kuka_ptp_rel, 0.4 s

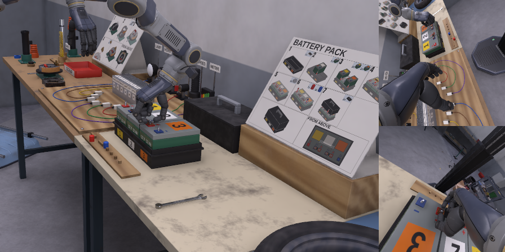R joints 18 79 -128 40 -51 92 22, 476 -222 105, 0 0 -100, -99 13 0, 7, tips 18 31 106, 18 63 108, 7 43 74, -10 40 66, -21 39 60. L joints 68 67 -79 99 85 -88 -47, 420 270 251, -7 25 -97, -25 93 26, 85, tips 15 3 124, 21 -97 125, 4 -97 125, -12 -98 122, -27 -94 107. Torso joints 684. Base. Camera -90 -1344 534, 50 80 -32, 86 -51 6

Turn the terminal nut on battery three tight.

R: GRIP(0.0)
R: SET_thumb({thumb_x 0.0, thumb_y 5.1, thumb_z 0.0})
R: SET_index({index_x 0.8, index_y -9.1, index_z 0.2})
L: GRIP(85.2)
